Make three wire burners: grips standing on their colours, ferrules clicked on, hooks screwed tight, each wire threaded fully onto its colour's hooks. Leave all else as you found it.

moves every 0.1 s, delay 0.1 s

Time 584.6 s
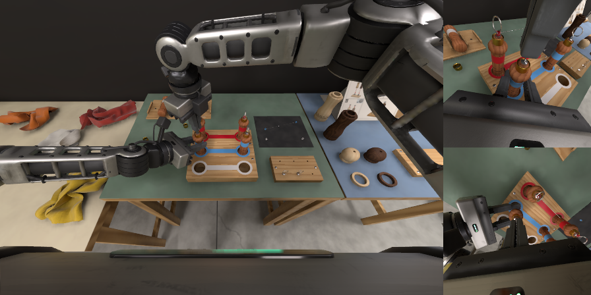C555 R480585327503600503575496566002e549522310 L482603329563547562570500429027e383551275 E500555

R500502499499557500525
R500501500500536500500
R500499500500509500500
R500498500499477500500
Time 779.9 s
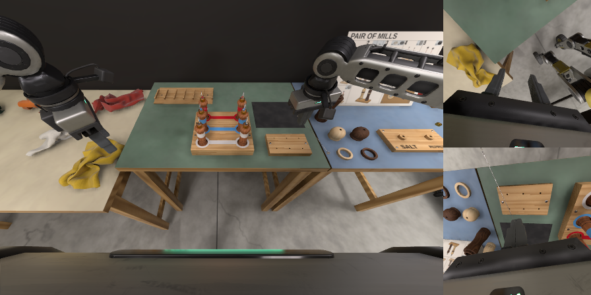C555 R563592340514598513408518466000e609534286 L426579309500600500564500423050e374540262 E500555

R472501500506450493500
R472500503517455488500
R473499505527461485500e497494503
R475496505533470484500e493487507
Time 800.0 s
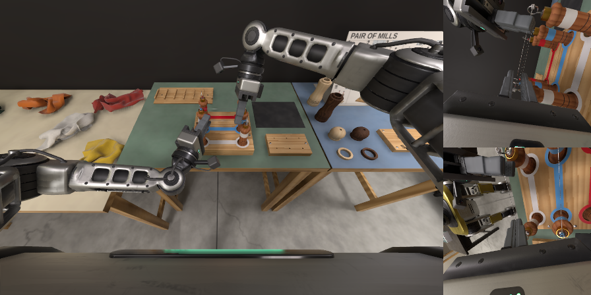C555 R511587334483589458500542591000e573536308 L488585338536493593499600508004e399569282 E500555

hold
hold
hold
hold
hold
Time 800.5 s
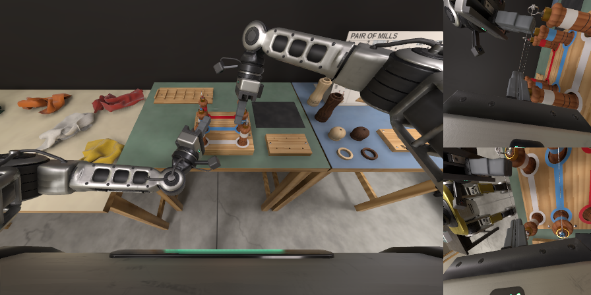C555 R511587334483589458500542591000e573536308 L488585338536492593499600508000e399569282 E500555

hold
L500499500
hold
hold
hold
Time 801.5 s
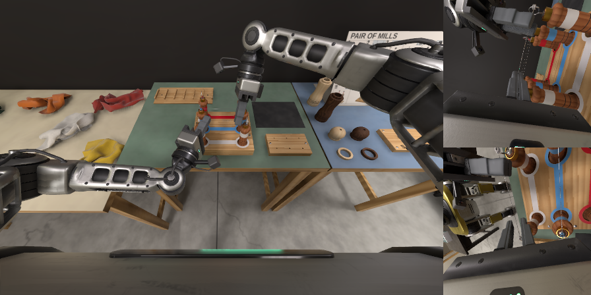C555 R511587334483589458500542591016e573536308 L488584338536492593499600508000e399569282 E500555

R501502502522499502500
R502501503534499502500
R501501504540498502500
R500500505542498503500e534489484
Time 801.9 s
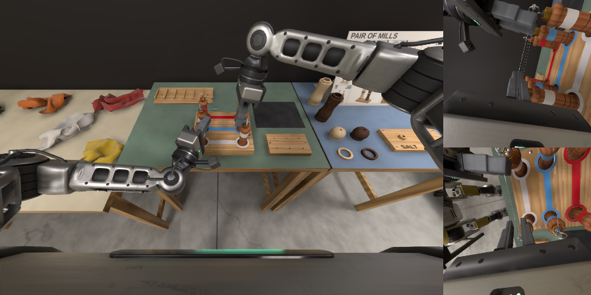C555 R512588336481598492499508600016e586533303 L488584338536492593499600509000e399569282 E500555

R500500504542497503500e529491485 Le500500500
R500499502539497503500e521500487
R499498502536497503500
R500498503535498503500
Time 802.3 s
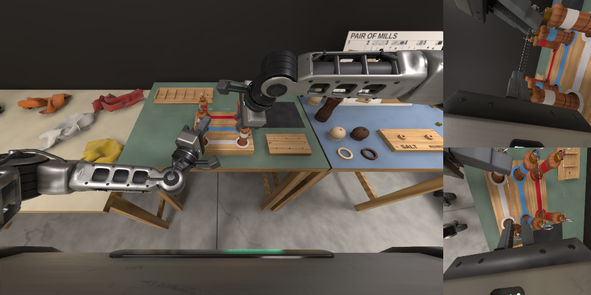C555 R512588337477585548496450587016e596534298 L488585338536492593499600509000e399569282 E500555

R500498504535498503500
R500497503534498503500
R500496503535498503500
R500495502535499503500e498533492
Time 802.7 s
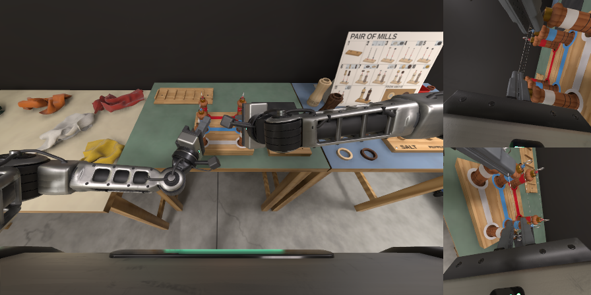C555 R512588338472551581497415552016e598547293 L488585338536492593499600508000e399569282 E500555

R501495502536499502500e495530493
R500495502537498502500e493528494 L499500500
R500496500533498502500e492524495
R499497498520498502500
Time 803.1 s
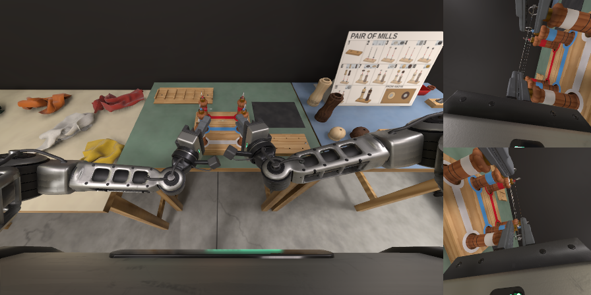C555 R512586339469503595500400503016e596558291 L488584338536492593499600508000e399569282 E500555

R499498499507499501484
hold
hold
hold
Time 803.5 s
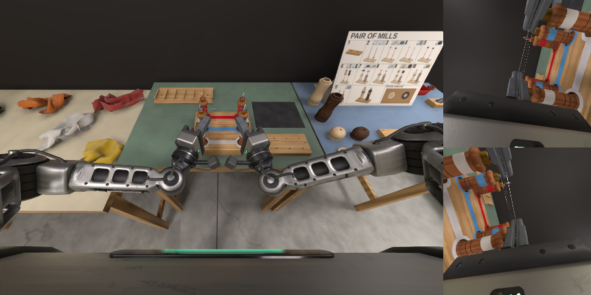C555 R512585338468491594501400491000e595559291 L488584338536492593499600508000e399569282 E500555

R500500500496500500500 L500500501496500500500
R500501501483500500500 L500502501483500500500
R500502501471500500500e511477503 L500502501471500500500e493480509
R500502500466500500500 L500502500466500501500
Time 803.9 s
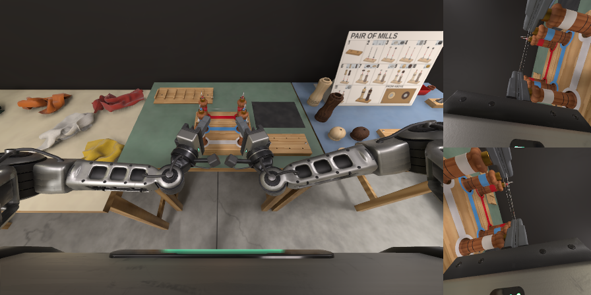C555 R512585338468501595501400502000e597557290 L488585338536502593499600498000e398568282 E500555

R500502500465500500500 L500502499465500501500
R500502499465500500500e505463507 L499503499465500500500
R500502499466499500500 L499502499466500500500
R501502499466499500500 L499502499466499501500
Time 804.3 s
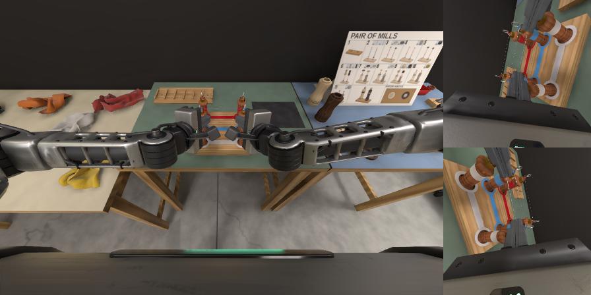C555 R512586338468552579501416555000e600540294 L488586339536552578499584445000e397553290 E500555

R502502499466500500500 L500502498466499501500
R502502499466501500500 L499502499466499500500
R501502500466501500500e492488507 L499502499466499500500
R501502500465500500500 L499502499465499500500e514484514
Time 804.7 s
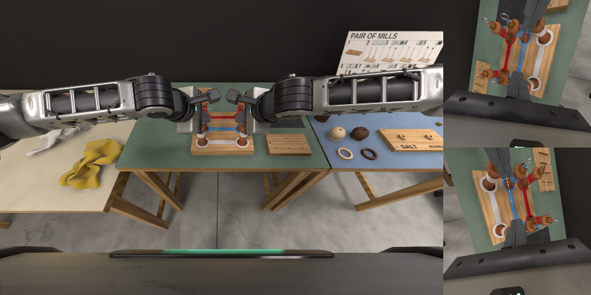C555 R512586338467582546501452588000e599529296 L488586338535582545499548412000e400543296 E500555

R502502499464500500500 L499501499464500501500
R501502499464500500500 L499501500464500501500
R501503499463500499500 L499502499464499501500
R502503499463500499500 L499502499464499500500
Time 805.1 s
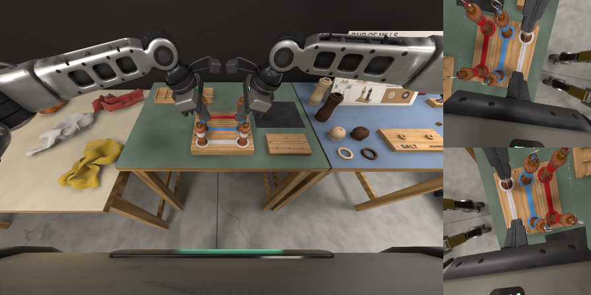C555 R512586338466594499501502600000e590530302 L488585338534594498499498400000e410540302 E500555

R502502498464500500500 L499502499464499500500
R501502498466500500500 L499502499466499501500
R501502499469500500500e456511513 L499502499469500501500
R501502499475499500500 L499502499475500500500
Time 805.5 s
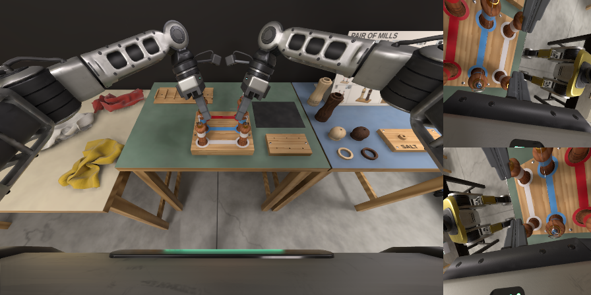C555 R512586338465581452500551586000e573536308 L488586338534581452500449414000e427543308 E500555

R501501499486500500500 L499501499486500500500
hold
hold
L499501500500499501500
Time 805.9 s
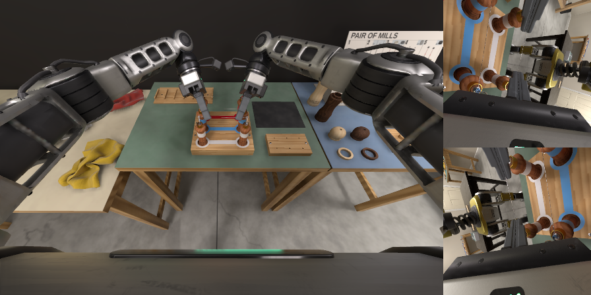C555 R512586337465571438500566575000e566538309 L488586337534571438499434425000e434544309 E500555

hold
hold
R501500501500500499516
hold
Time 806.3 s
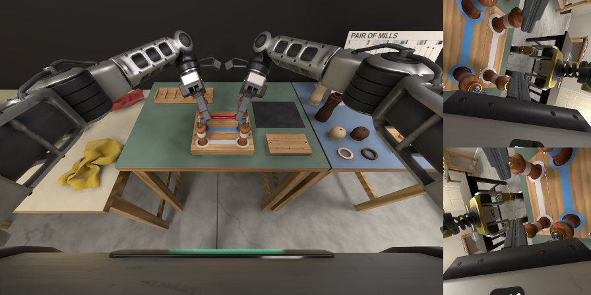C555 R512586337465571438500566575000e566538309 L488586337534570438500434425000e434544309 E500555

hold
hold
R500501500504500500500
R500502501515500500500
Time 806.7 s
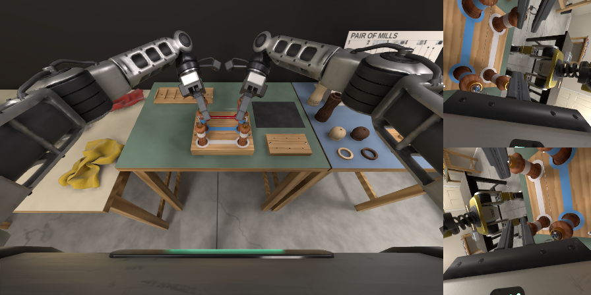C555 R512586338466571438500566575016e566538309 L488586337534571438500434425000e433544309 E500555

R501501502525500500500
R501500503531501500500
R500501504536501499500e541481486 L500500500
R500501504539500499500e539480483
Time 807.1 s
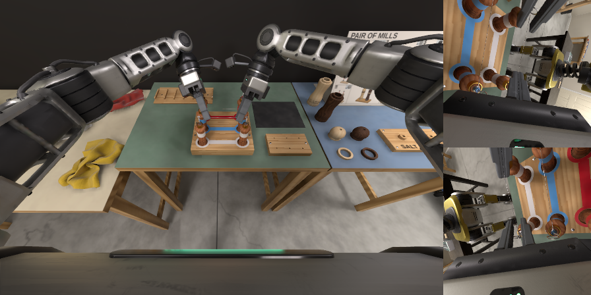C555 R512587339466589470502532595016e584531304 L488586337534571438500434425000e433544309 E500555

R500500503540500500500
R499499503539500500500
R498498502537499500500e518490488
R498498502534499500500
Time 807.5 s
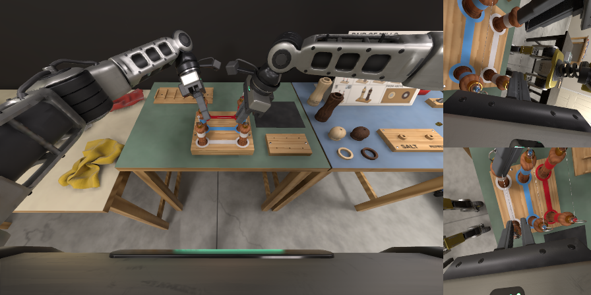C555 R512587340467591525502475597016e596526297 L488586338534571438500434425000e433544309 E500555

R500499502533500500500
R500499503532500500500
R499497503528500500500
R499496502517500500500
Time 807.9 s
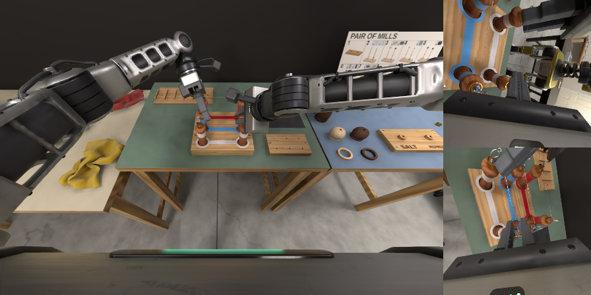C555 R512587341467570563501433575016e599533295 L488586338534571438500434425000e433544309 E500555

R500498502506500500484
hold
hold
hold
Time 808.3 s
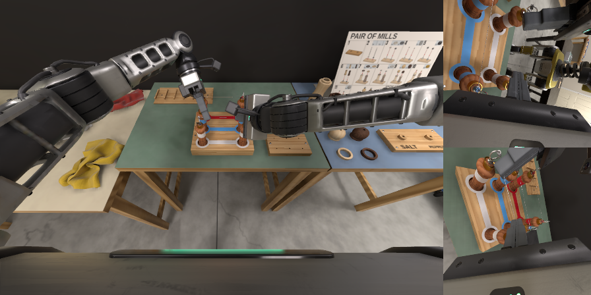C555 R512586341467564570501426568000e600534295 L488586338534571438500434425000e434544309 E500555

R500500500 L500500500500500500516
hold
hold
hold
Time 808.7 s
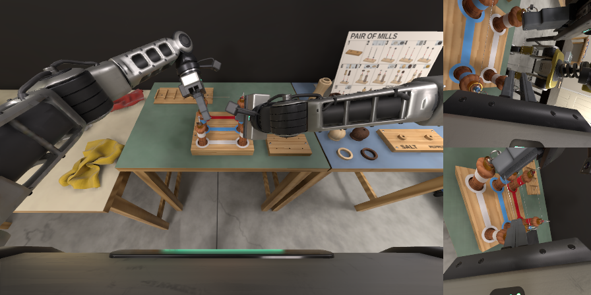C555 R512587341467564570501427568000e600534295 L488586338534571438500434425016e434544309 E500555

R500501500498500500500 L499499501
R500502500490500500500 L498496503
R500503500482500500500 L497492506501497502506
R500502499479500500500 L495490507503489507500
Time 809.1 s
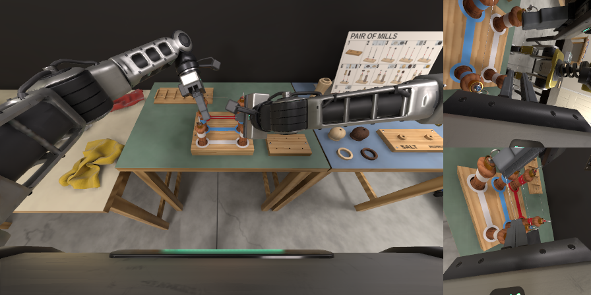C555 R512587341467570563501434575000e599531295 L487585338534571438501434425022e434543309 E500555

R500502499479500500500 L494491506504479512500
R499502498480500500500e493484504 L495494502506469518500e459489491
R499503498481500501500 L496497498507461522500e457486489
R500502498488500501500 L495497495508457524500e463483489
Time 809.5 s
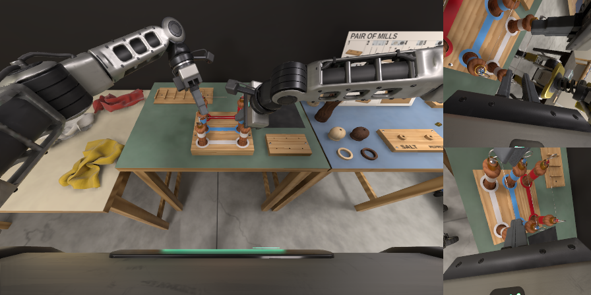C555 R512588341467586539501459591000e597524297 L485582340536583457541445427022e419538306 E500555

R500500499 L494497495509454525500e473479491
L494498494509454526500e487475496
L493497493508455525500e499474500
L494497494506464519500
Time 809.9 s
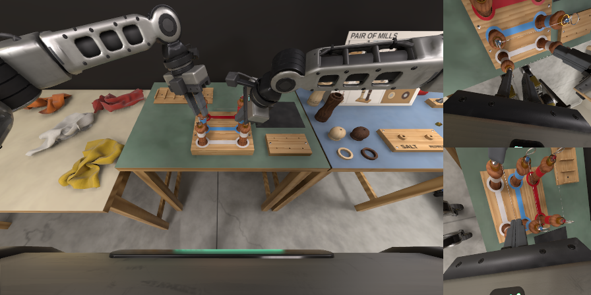C555 R512588341466588533502465594000e596524297 L483581338519598490592478468022e412528304 E500555

L495498496504475513500
L496500498502486508500
L499499499
hold
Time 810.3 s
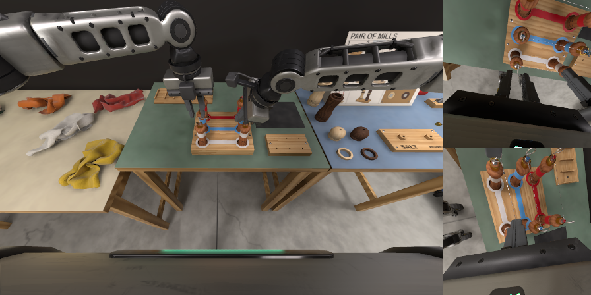C555 R512588341467588533502465594000e596524297 L481580336504600500600496499022e414525305 E500555

hold
hold
L500506500
L500512500
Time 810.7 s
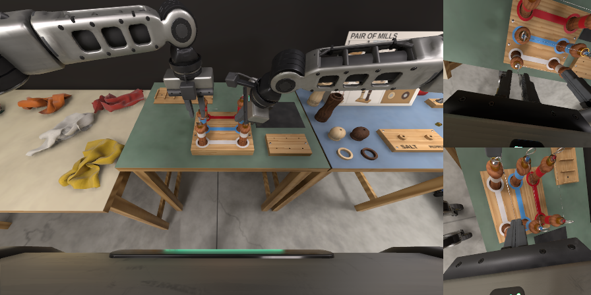C555 R512588341467588533502465594000e596524297 L481580336504600500600496499022e414525305 E500555

L500513500
L500510500
hold
L500502500500500500478
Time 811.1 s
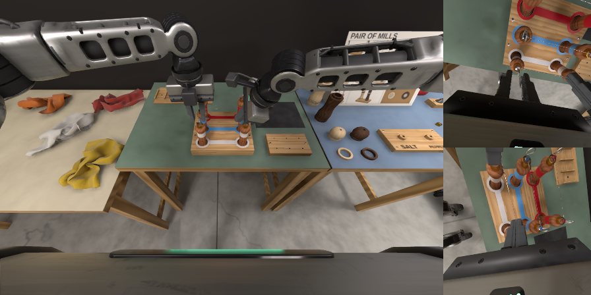C555 R512588341467588533502465594000e596524297 L481585336504600500600496499022e414527305 E500555

hold
hold
hold
L499500500500503500500
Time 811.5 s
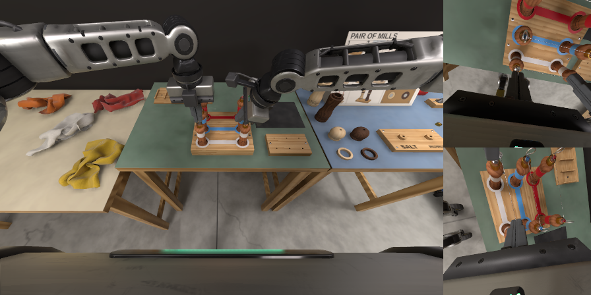C555 R512588341467588533502465594000e596524297 L481585336504600500600496499001e414528305 E500555

L497500500500520499500
L495499500501540497500e493501497
L494499501501549497500e492500496
L495500501502551498500e496500498
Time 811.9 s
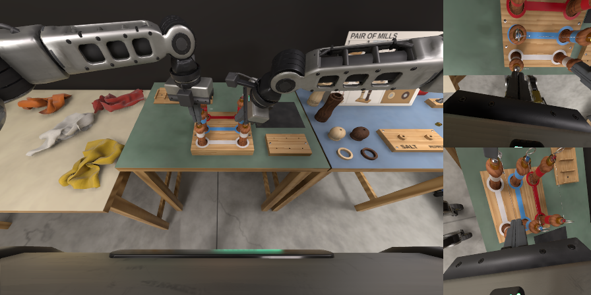C555 R512589341466588533502465594000e596524297 L480586336506600499595494470001e412528304 E500555

L496500502502551498500
L496500502502551499500
L497500502503551499500
L499500502503552500500e502500501
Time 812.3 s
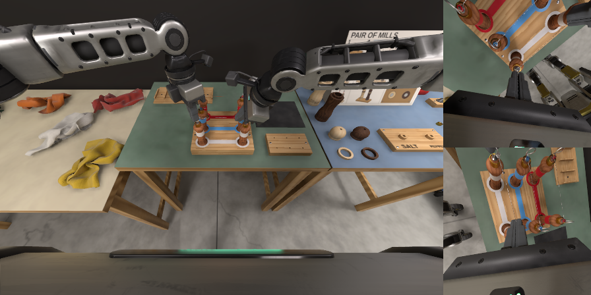C555 R512588341466588533502465594000e596524297 L478585337507600496540494409001e411529304 E500555

L500500502503551500500
L501500503503551501500
L502500503503551502500e508498503
L503500502502551502500
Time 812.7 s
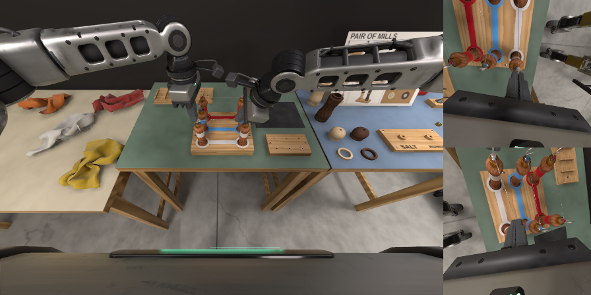C555 R512588341467588533502465594000e596524297 L478585338503600496467497406001e414529305 E500555

L504500502502551502500
R500500500 L505500502502552502500e510497504
L506500502501552503500e511495504
L506499501500548503500
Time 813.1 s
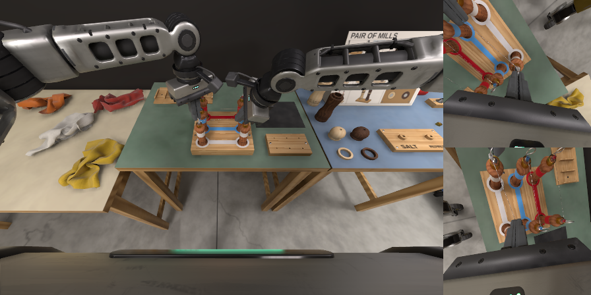C555 R512588341467588533502465594000e596524297 L480585339498600498411497455001e418528306 E500555

L504499500500530502500
L501500500500511500521
L500500500
hold
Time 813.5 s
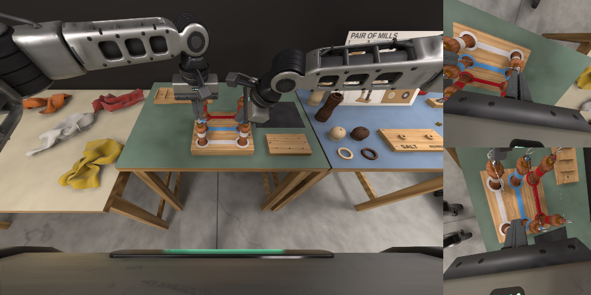C555 R512588341467588533502465594000e596524297 L481585339495600499401495490022e419528307 E500555

hold
R500500500502500500500 L500499500
R500499501512500499500e503494498 L500496500
R500498502524500499500 L500492500
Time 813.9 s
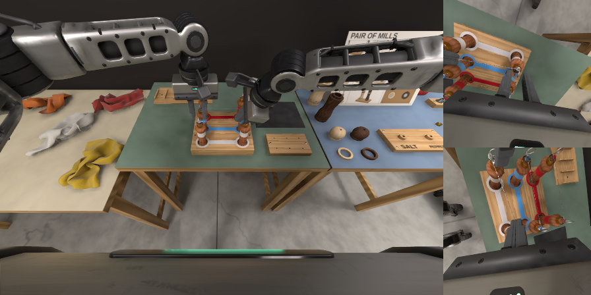C555 R512588341467587536502462593000e597523297 L481585339495600499401495489022e419527307 E500555

R499496502531500499500 L500490500
R500496502532500500500 L500489500
R500495503533500500500 L500490500
R499495502535500500500
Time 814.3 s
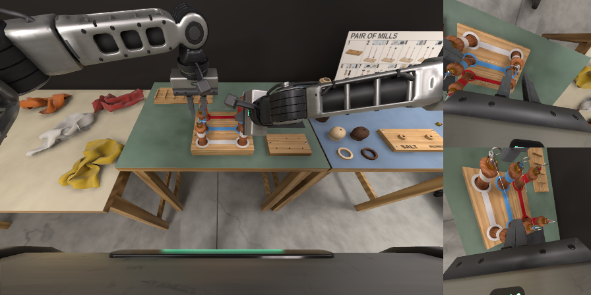C555 R512587342468564570501427568000e599533296 L481580339495600499401495489022e419526307 E500555

R499494501536499500500
R499494501534499500500e494532498
R500495501528500499500 L500500500
R499496500518500500500
